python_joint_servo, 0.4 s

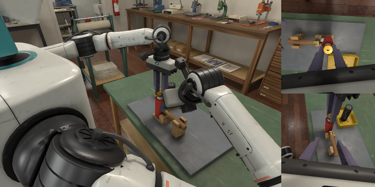R joints 50 60 -43 129 -103 69 7, 449 -135 173, 40 52 -75, 79 -61 0, 60. L joints 90 -1 -81 58 -94 97 -130, 532 -28 147, 0 0 -100, 14 99 0, 28. Torso joints 339. Base. Camera 15 -374 550, 62 56 -54, 65 -76 -4
right.servo_j([0.879, 1.054, -0.754, 2.256, -1.795, 1.208, 0.126])
right.gripper.move(0.060)
left.servo_j([1.578, -0.019, -1.422, 1.004, -1.643, 1.701, -2.261])
left.gripper.move(0.028)
torso.move(0.339)
base.move(0.000, 0.000, 0.000)

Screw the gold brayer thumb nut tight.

right.servo_j([0.880, 1.053, -0.754, 2.255, -1.795, 1.209, 0.126])
left.servo_j([1.581, -0.020, -1.431, 1.001, -1.636, 1.695, -2.593])
left.gripper.move(0.000)
